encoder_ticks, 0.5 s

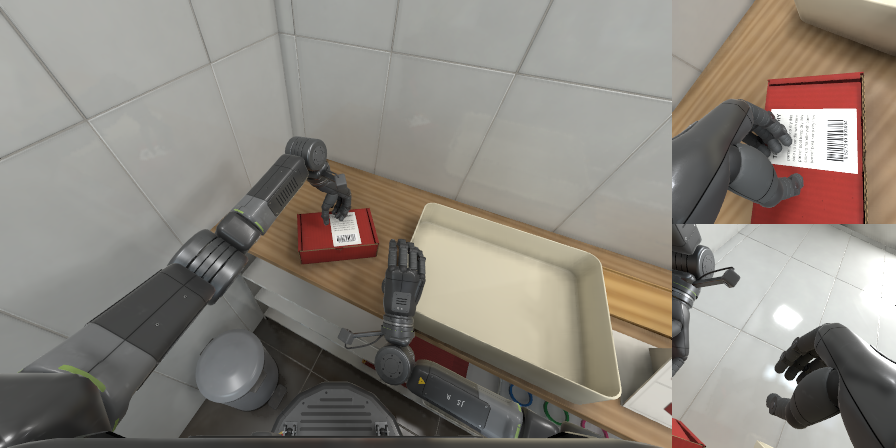R joints 3 29 -59 104 -106 -75 110, 401 -130 958, 98 -13 -15, 14 -2 99, 24, tips 15 27 124, 21 67 126, 4 66 126, -12 66 121, -27 69 109. L joints 56 0 -39 52 44 -82 -17, 556 6 892, -27 15 -95, -60 75 29, 34, tips 15 -22 124, 21 -71 125, 4 -71 125, -12 -72 122, -28 -74 109. Torso joints 363. Base. Head 0 50. Camera 70 -1 1451, 64 0 -77, 0 -100 0
2081,2376,1380,3237,839,1200,3297,24,15,27,124,21,67,126,4,66,126,-12,66,121,-27,69,109,2690,2045,1602,2636,2552,1113,1849,34,15,-22,124,21,-71,125,4,-71,125,-12,-72,122,-28,-74,109,363,0,0,2048,2049,2616

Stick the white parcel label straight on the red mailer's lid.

2081,2376,1380,3236,839,1200,3298,24,15,26,125,21,67,125,4,67,125,-12,66,122,-27,69,109,2733,2016,1528,2577,2602,1155,1880,34,15,-22,125,21,-72,126,4,-72,125,-13,-71,122,-28,-74,109,363,0,0,2048,2049,2616
